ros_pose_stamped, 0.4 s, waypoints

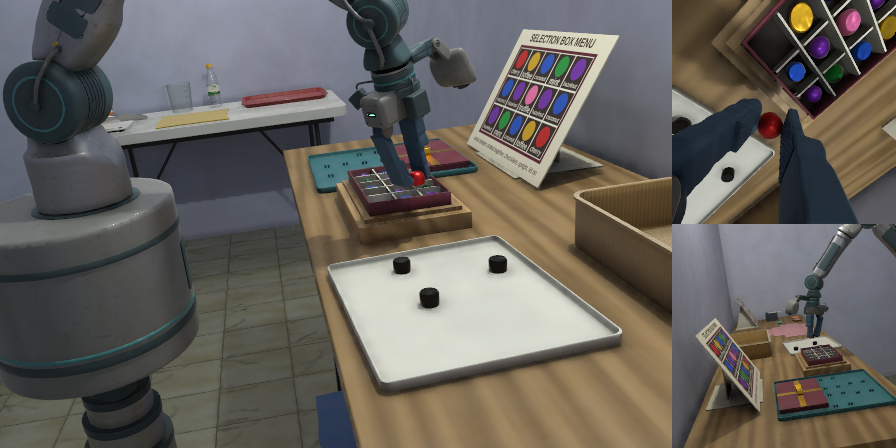R 512 -274 109, 23 5 -97, 95 21 23, 25. Base. Camera -7 -1086 376, 39 86 -33, 89 -44 -11
pose: {position: {x: 0.5120, y: -0.2736, z: 0.1093}, orientation: {x: 0.622, y: 0.775, z: 0.090, w: 0.074}}
gripper: {position: 0.0252}
base: {forward: 0.0000, left: 0.0000, turn_left: 0.000}

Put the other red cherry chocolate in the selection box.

pose: {position: {x: 0.4932, y: -0.2119, z: 0.1001}, orientation: {x: 0.796, y: 0.594, z: 0.068, w: 0.094}}
gripper: {position: 0.0214}
base: {forward: 0.0000, left: 0.0002, turn_left: 0.000}
